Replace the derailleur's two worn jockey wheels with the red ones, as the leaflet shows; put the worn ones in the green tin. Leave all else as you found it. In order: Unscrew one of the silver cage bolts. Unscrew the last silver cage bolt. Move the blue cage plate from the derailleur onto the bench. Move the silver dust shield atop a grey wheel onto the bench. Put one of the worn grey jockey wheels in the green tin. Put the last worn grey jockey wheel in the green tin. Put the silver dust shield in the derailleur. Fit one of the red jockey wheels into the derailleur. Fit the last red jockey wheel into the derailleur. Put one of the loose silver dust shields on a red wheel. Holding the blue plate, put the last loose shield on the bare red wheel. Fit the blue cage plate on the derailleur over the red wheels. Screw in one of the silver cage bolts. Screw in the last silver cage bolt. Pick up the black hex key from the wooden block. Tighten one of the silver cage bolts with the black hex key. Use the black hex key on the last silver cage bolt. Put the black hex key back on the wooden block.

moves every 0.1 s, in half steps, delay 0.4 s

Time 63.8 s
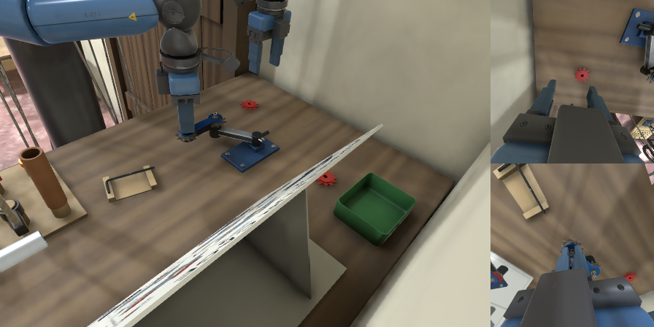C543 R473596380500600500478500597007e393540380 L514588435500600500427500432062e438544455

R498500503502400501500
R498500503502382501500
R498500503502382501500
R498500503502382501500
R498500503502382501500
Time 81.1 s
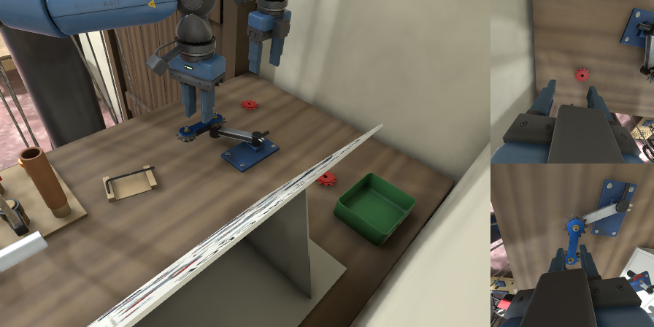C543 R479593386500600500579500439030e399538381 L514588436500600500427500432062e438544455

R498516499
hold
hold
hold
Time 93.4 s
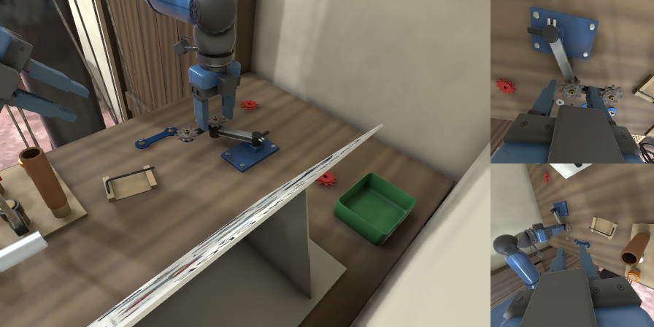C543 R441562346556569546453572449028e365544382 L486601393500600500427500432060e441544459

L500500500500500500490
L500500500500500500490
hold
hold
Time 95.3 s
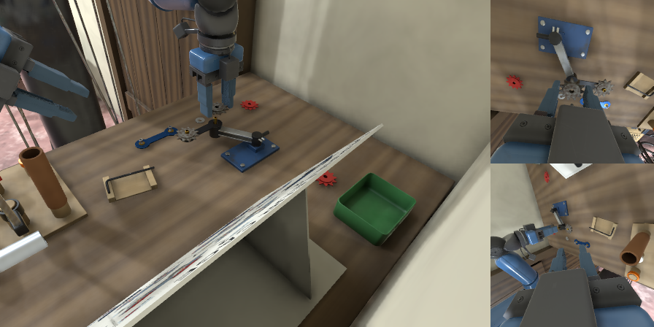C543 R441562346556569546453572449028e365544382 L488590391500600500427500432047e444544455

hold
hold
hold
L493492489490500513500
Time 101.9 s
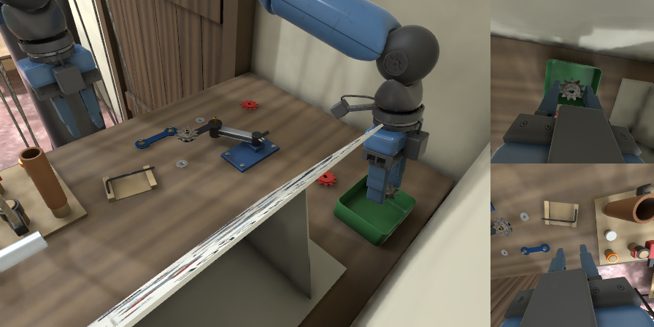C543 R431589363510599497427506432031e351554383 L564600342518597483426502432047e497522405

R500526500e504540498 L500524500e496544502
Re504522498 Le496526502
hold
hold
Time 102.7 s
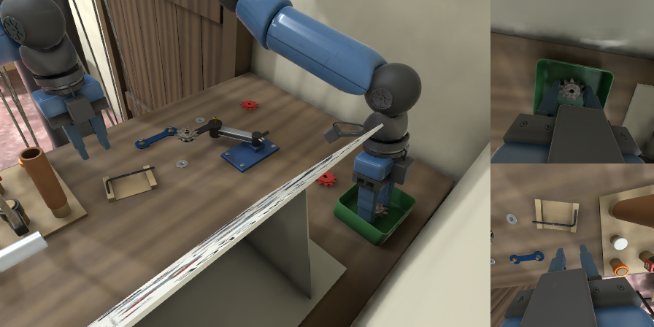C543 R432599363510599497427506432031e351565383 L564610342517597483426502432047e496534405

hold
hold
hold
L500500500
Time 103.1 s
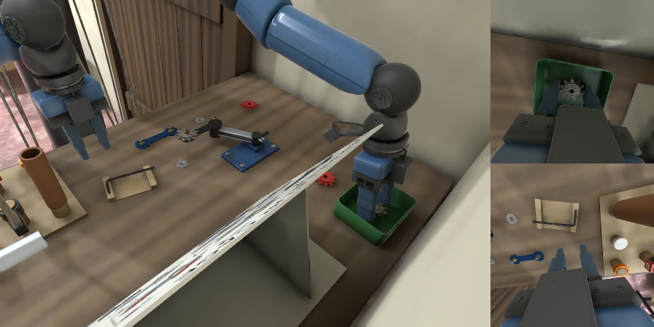C543 R432600363510599497427506432031e351565383 L564610342518597483426502432047e496534405

hold
hold
hold
R499494502 L500494500
R499482502e500484500 L500482500e500484500
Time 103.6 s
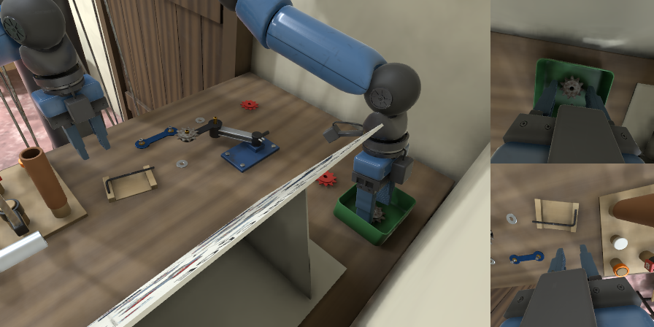C543 R432600363510599497427506432031e351565383 L564610342518597483426502432056e497534405

R500466500e500466500 L499466502e500466500
R500454500e500456500 L499454502e500458500
R500448500e503458500 L499448502e497460500
R500452500e503460500 L499450502e499460502
R498458499e500458500 L500458500e500458500
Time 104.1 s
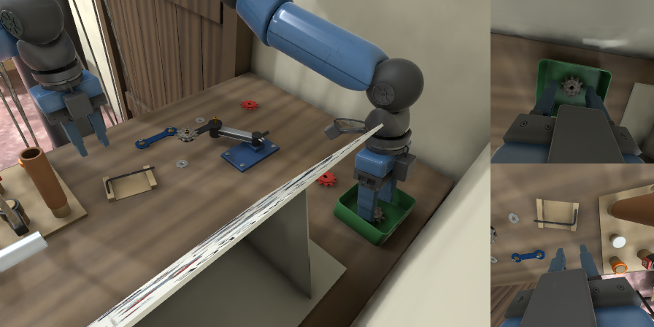C543 R432595363510599497427506432031e352562383 L564606342518597483426502432056e496530405

R498460499e500458500 L500462500e501458498
R500460500e500460500 L500458500e501458498
R499466502e497460500 L500464500e501456498
R499478502e494466501 L500478500e502460497
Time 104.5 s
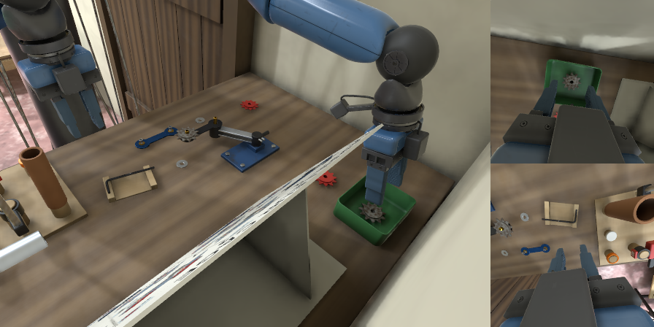C543 R431585363510599497427506432031e352552383 L564595342518597483426502432056e496521405

hold
hold
hold
hold
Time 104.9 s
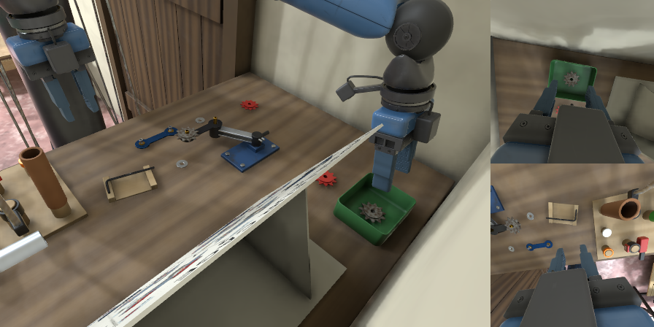C543 R431577363510599497427506432031e351543383 L564588342518597483426502432056e497512405

hold
L475498509502500501504
L448500520503500502500
L424504532505500504500
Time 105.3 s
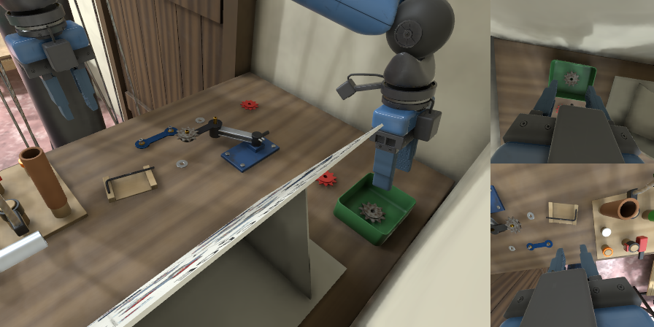C543 R431578363510599497427506432031e351543383 L564588342518597483426502432056e497512405

L405502540506500505500
L394502544505500507500
L394504544505500507500
L393506545507500508500
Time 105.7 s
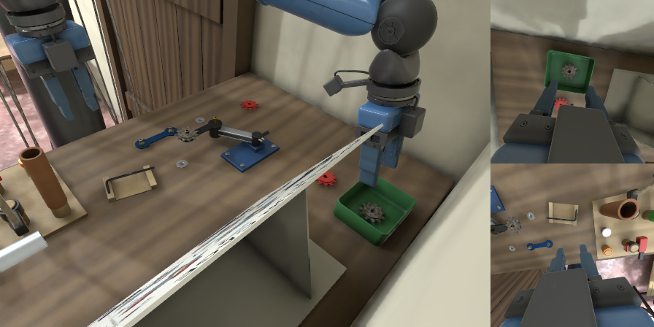C543 R431577363510599497427506432031e351543383 L554588346516598485426502432056e488522411

L393504545507500508500
L392504543508500506500
L391504544508500506500
L391504544507498508500
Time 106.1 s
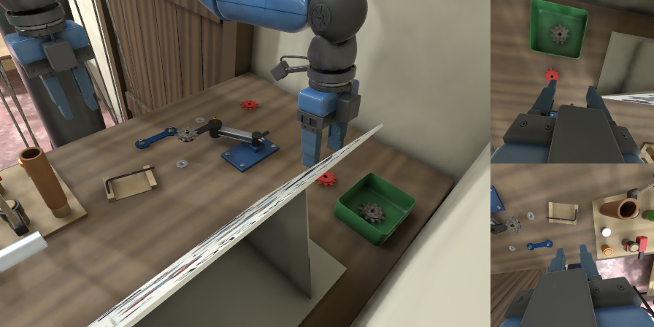C543 R431577363510599497427506432031e351543383 L531589356512599489426501432060e471535423

L392504543507498508500
L391504544507500508500
L394504544505500507500
L398504542505500507500
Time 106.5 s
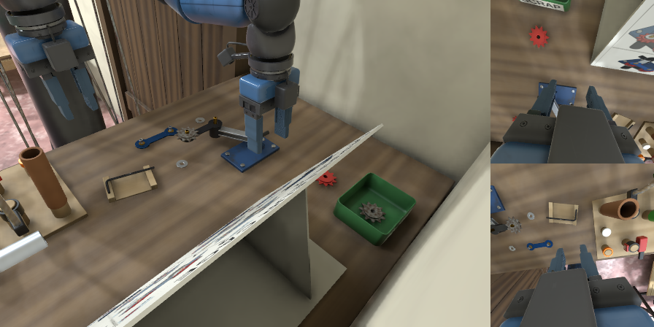C543 R431577363510599497427506432031e351543383 L507589366507600494427501432060e458542435

L405502540507500508500
L428502530
L454502520502500504500
L477502510
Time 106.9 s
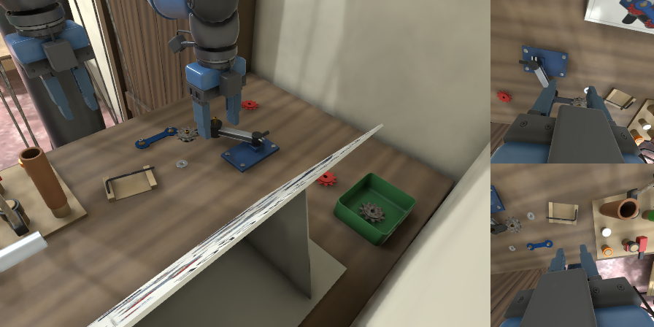C543 R431577363510599497427506432031e351543383 L484590375503600498427501432060e448544448

L493500502
L500500500502500501500
L500500500
hold
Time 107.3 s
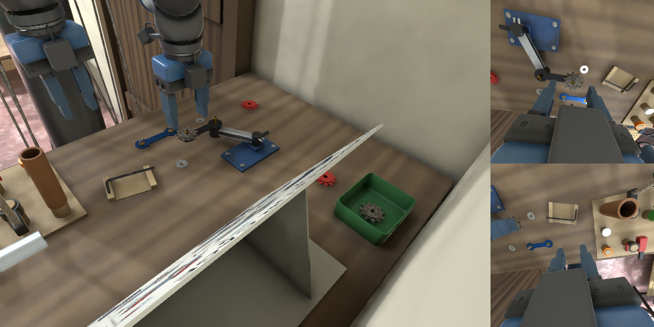C543 R431577363510599497427506432031e351543383 L473591380501600500427500432060e445544454

hold
L500522500
L500546500
L500546500
L500532500
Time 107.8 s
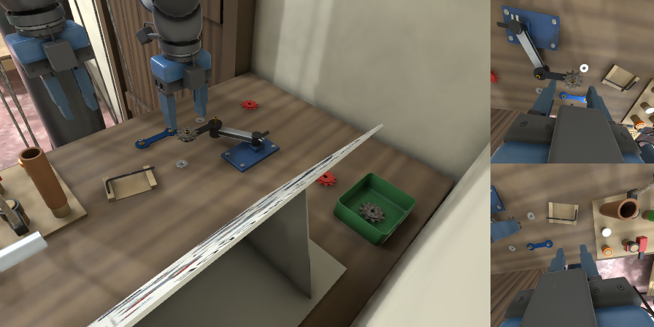C543 R431577363510599497427506432031e351543383 L473591380500600500427500432060e445544454

L500518500
hold
hold
L499498502500500500460
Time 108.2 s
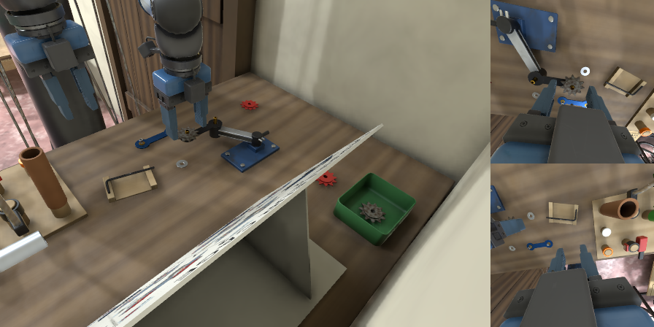C543 R431577363510599497427506432031e351543383 L473599380500600501427500432060e445544454

L499500502500500500460
L500500500500500500460
hold
L500498500500500500460
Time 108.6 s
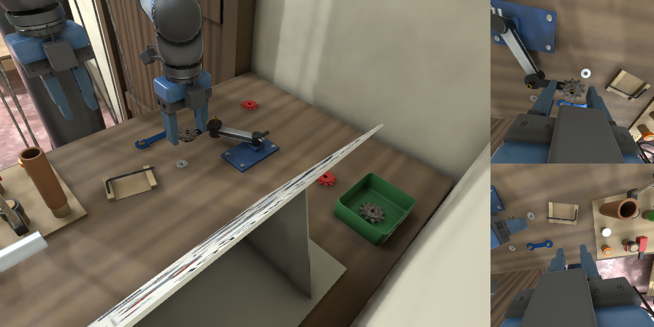C543 R431577363510599497427506432031e351543383 L473600380500600500427500432060e445544454

L500498500500500500490
L500500500500500500490
L500500500500500500490
hold
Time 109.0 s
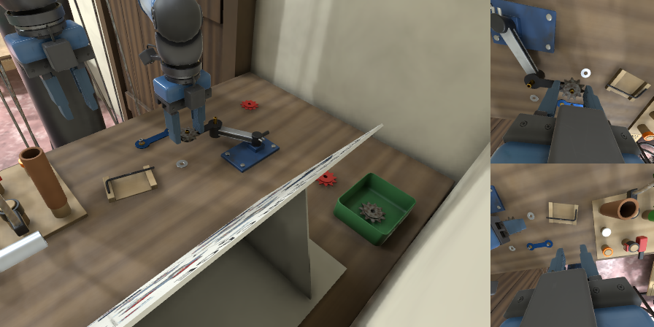C543 R431577363510599497427506432031e351543383 L473600380500600501427500432047e445544454

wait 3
L500490500
L500480500
L500474500
L501472498
L506464492
L513458487
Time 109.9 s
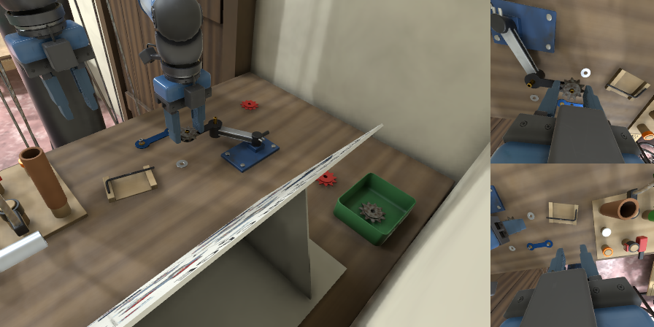C543 R431577363510599497427506432031e351543383 L473599380500600500427500432047e445544454

L515464484
L515476484
L509488489
hold
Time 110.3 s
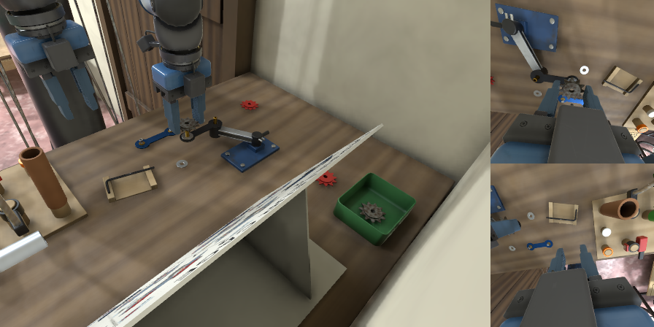C543 R431577363510599497427506432031e351543383 L474592379500600500427500432047e446544452

hold
hold
hold
hold
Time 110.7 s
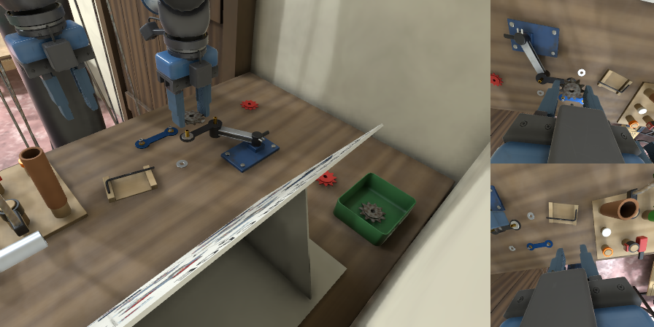C543 R431577363510599497427506432031e351543383 L476587376500600501427500432047e447544448

R513498503499482502507 L527500491498500499500
R526498505496462502500 L556498481497500498500
R538498507494444501500 L584498467495500493500
R548496510494430501500 L605498461493500492500
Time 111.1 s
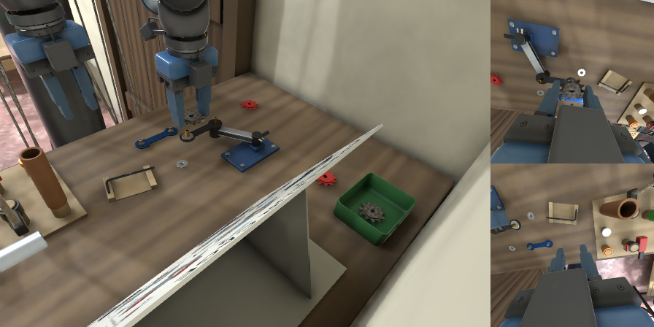C543 R431577363510599497427506432031e351543383 L476587376500600500427500432047e447544448

R551494512493424502500 L615498458493500492500
R551494512493422502500 L618498458493500492500
R551496512492422501500 L618496458493500492500
R551496512493422499500 L616494457493500492500
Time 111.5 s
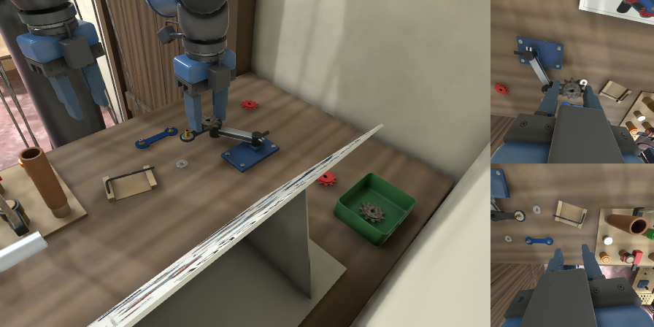C543 R438577364510599498454503411038e359544381 L490587371503600498427500432047e453543440

R551494512494422501500 L616496457495500491500
R553494511493422502500 L616496457493500489500
R553494511492420501500 L616496457492500491500
R551494512493420499500 L616496457493500492500
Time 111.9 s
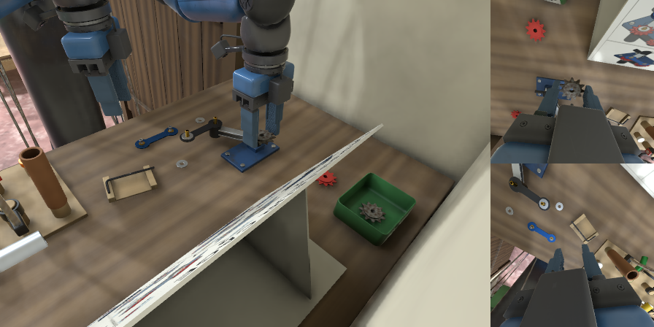C543 R449576367510599498512497401038e370544379 L516587361507599493427500432047e466538427

R548496513493424499500 L612496458493500492500
R545496510493432499500 L604494462493500492500
R535496507494448501500 L580494469495500493500
R522496505497464500500 L552496480497500495500
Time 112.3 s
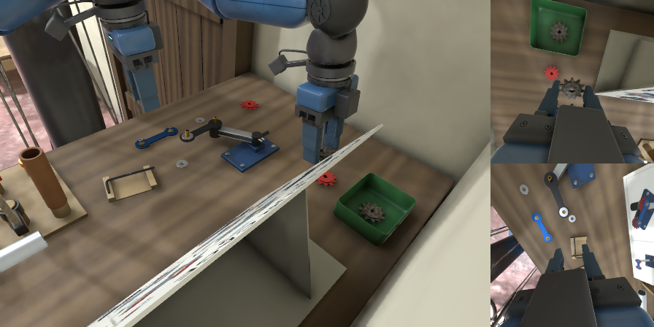C543 R461575369510599499567492426038e382543378 L542586351513598488427501432047e482528415

R510498503498482499500 L523498490497500498500
R500498503 L505498497
L498498499
hold
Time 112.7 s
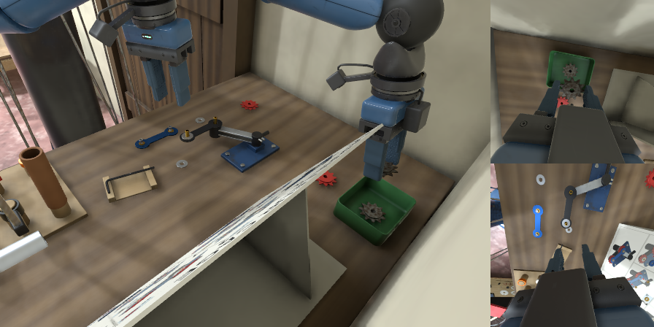C543 R470574371510600499593490464038e389541378 L562586343517597485427502432047e495514406

hold
hold
R501504498 L500504500
R500514500e500516500 L499514502e499518502
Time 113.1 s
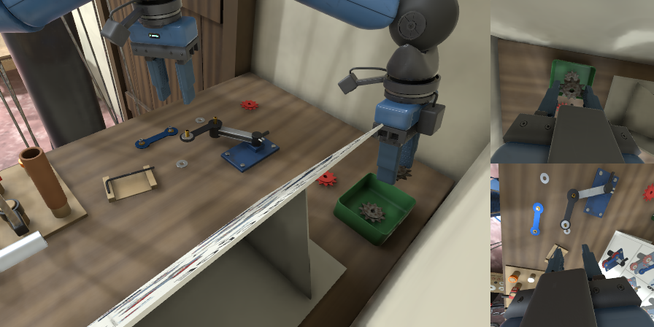C543 R471574372510599499595490469038e389541378 L564585343518597484427502432047e496512406

R499530502e500534500 L499530502e499536502
R499544502e500542500 L500544500e500542500
R500552500e497542500 L501552498e502538497
R501548498e498542499 L501548498e501538498
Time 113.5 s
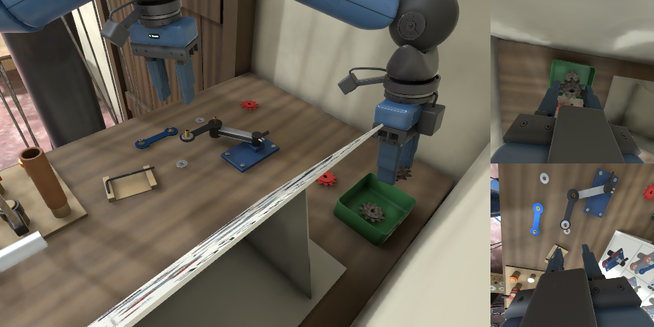C543 R471575372511599499594490469038e389543378 L564586342518597484427502432047e496514406

R500542500e500540500 L500540500e500542500
R500540500e500540500 L500538500e499542502
R499540502e500540500 L499540502e500542500
R500536500e501540498 L500536500e499542502
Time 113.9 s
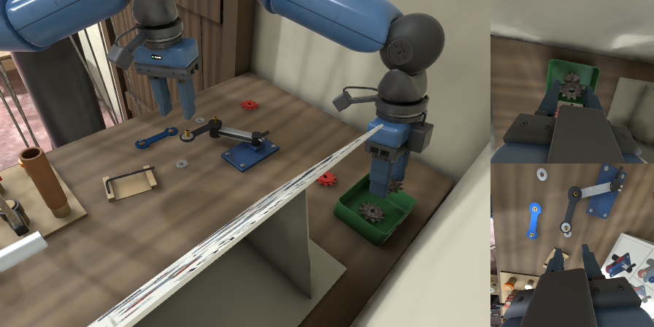C543 R471585372510599499594490469038e389552378 L564597343518597484427502432047e496523405

R500524500e506538499 L500526500e496546502
R500510500
hold
hold
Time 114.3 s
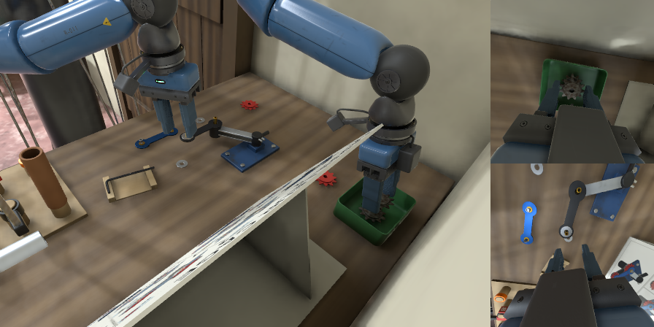C543 R471594372510599499594490469038e389561378 L564606343518597484427502432047e496532405

hold
hold
L498502499500500500510
L500502500500500500509
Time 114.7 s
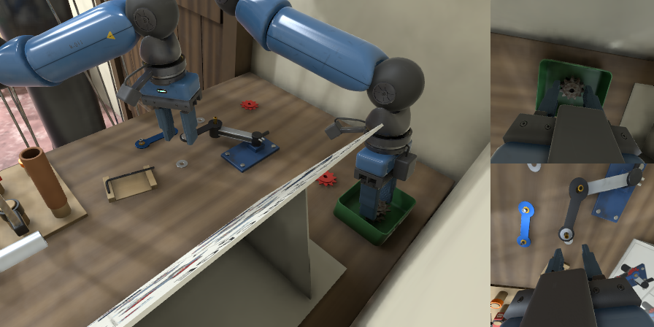C543 R471596372511599499594490469038e389564378 L564608342518597484427502432047e496535406

L500500500
hold
L499494502
L499472502
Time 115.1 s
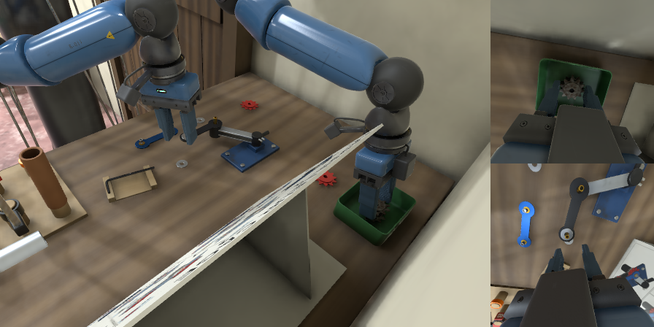C543 R471597372510599499594490469038e389564378 L564608342518597484427502432048e496535406

L496450505502500501508
L479450527505500507500
L458462553511500511500
L442488577516498518500
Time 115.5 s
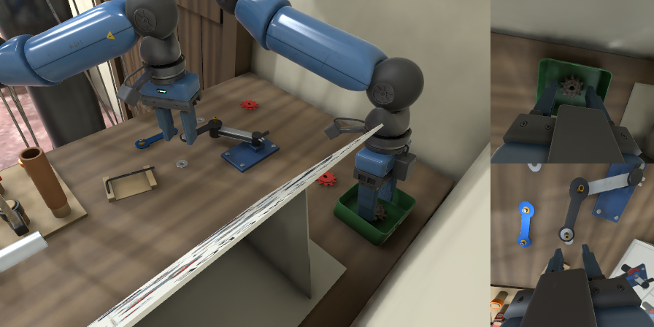C543 R471597372510599499594490469038e389564378 L564607343518597484427502432056e495536406

L436508587519498520500
L447514573516498518500
L464512548510498513500
L481506524507500508500
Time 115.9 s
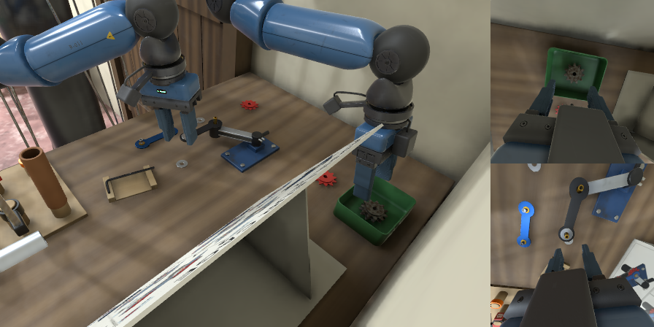C543 R471597372510599499594490469038e389564378 L557597351512599489427501432064e490544412

L494502508
hold
hold
hold
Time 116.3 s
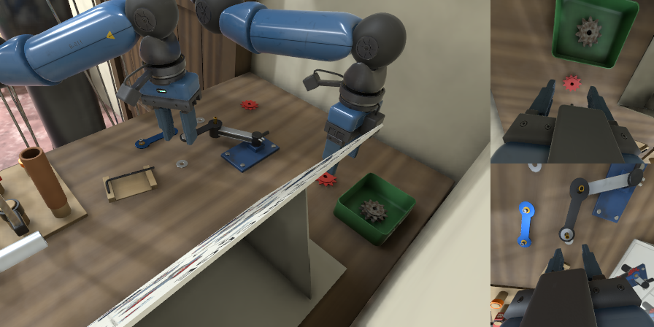C543 R471597372510599499594490469038e389564378 L547600364501600499428500431064e487549417

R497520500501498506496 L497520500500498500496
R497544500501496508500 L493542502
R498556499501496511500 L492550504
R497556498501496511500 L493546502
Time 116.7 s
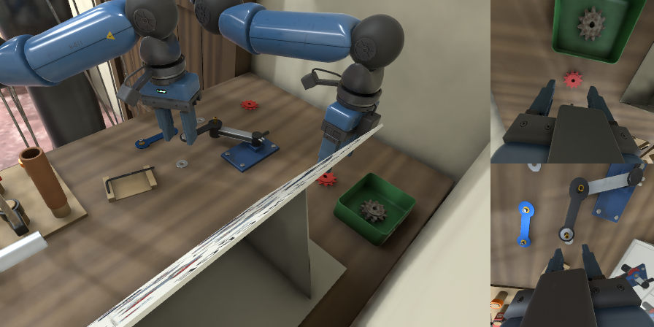C543 R471597372510599499594490469038e389564378 L547600365500600500427500431064e487549417

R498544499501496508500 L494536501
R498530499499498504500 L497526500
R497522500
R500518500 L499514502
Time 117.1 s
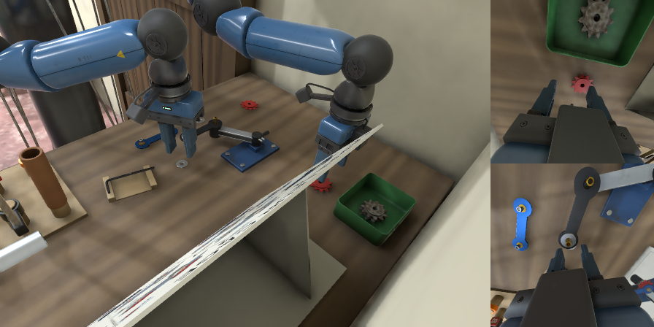C543 R470608371502600500596498472034e391564378 L546610365500600500428500431060e485550418

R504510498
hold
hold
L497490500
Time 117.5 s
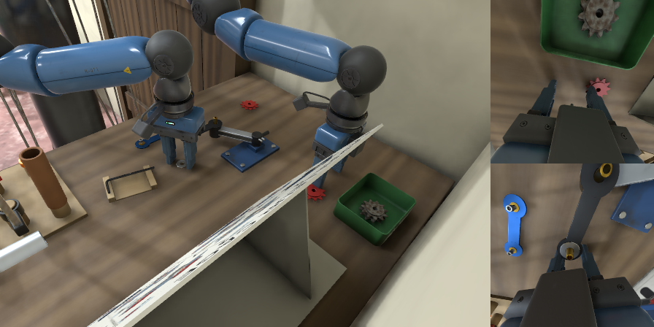C543 R470614372500600500596500473034e391564378 L546612365500600499428499430060e486550418

L493468492503500500504
L481450470
L464450451
L466462456
L478478467
